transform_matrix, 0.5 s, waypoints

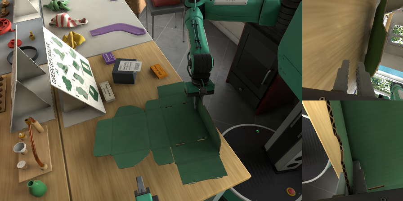R 480 -59 67, 0 24 -97, 100 -1 0, 3. L 765 217 51, 9 -93 -37, 4 -37 93, 13. Base. Camera 740 477 798, -7 -64 -77, -99 15 -3
right matrix: 0.016 1.000 -0.001 0.480 0.970 -0.015 0.242 -0.059 0.242 -0.004 -0.970 0.067; gripper: 0.003
left matrix: 0.995 0.035 0.095 0.765 0.101 -0.366 -0.925 0.217 0.002 0.930 -0.367 0.051; gripper: 0.013
base: 0.000 0.000 0.000

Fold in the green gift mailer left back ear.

right matrix: 0.016 1.000 -0.005 0.480 0.968 -0.014 0.249 -0.059 0.249 -0.009 -0.969 0.066; gripper: 0.000
left matrix: 0.995 0.035 0.094 0.770 0.100 -0.366 -0.925 0.140 0.002 0.930 -0.367 0.052; gripper: 0.000
